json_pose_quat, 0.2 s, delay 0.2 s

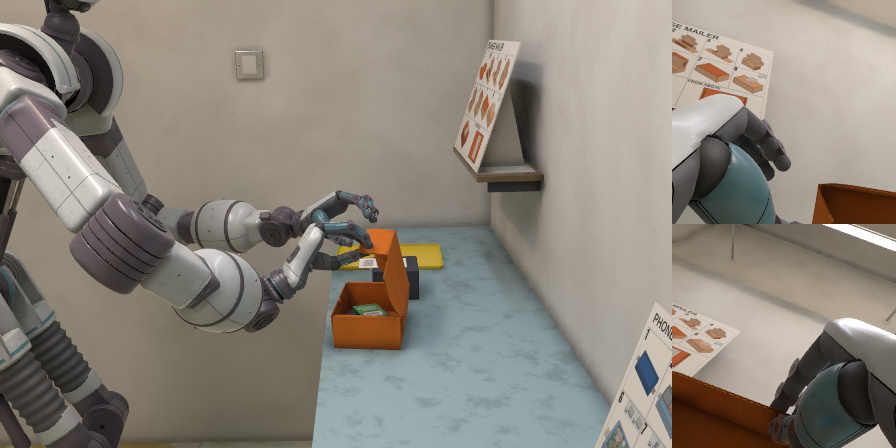R 700 -135 960, 98 20 -10, 10 2 99, 0, tips 22 48 153, 30 66 154, 4 65 153. L 703 92 943, 55 -78 -30, -65 -17 -74, 57, tips 22 -19 153, 30 -96 155, 6 -96 154. Base. Camera 604 -1655 1388, 3 97 -24, 100 -4 -3
{"right": {"position": [0.700, -0.135, 0.960], "rotation": [0.426, 0.469, 0.575, 0.518], "gripper": 0.000, "thumb": [0.022, 0.048, 0.153], "index": [0.030, 0.066, 0.154], "middle": [0.004, 0.065, 0.153]}, "left": {"position": [0.703, 0.092, 0.943], "rotation": [0.017, 0.488, -0.643, 0.591], "gripper": 0.057, "thumb": [0.022, -0.019, 0.153], "index": [0.030, -0.096, 0.155], "middle": [0.006, -0.096, 0.154]}, "base": [0.000, 0.000, 0.000]}

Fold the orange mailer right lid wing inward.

{"right": {"position": [0.701, -0.136, 0.958], "rotation": [0.425, 0.471, 0.575, 0.517], "thumb": [0.024, 0.067, 0.145], "index": [0.029, 0.055, 0.149], "middle": [0.007, 0.052, 0.146]}, "left": {"position": [0.697, 0.072, 0.946], "rotation": [-0.060, 0.461, -0.652, 0.599], "gripper": 0.037, "thumb": [0.022, -0.030, 0.153], "index": [0.030, -0.087, 0.155], "middle": [0.006, -0.085, 0.154]}}
